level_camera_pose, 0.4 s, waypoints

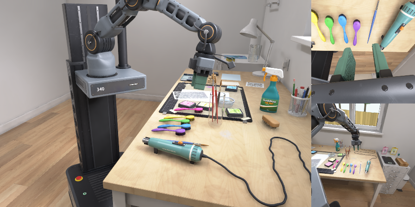R 159 235 832, -17 98 -7, 5 -7 -100, 34. Camera 453, 0 35 94, 100 0 0
R540559458483598493505493400034

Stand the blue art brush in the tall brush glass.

R540594442500600499475499403034
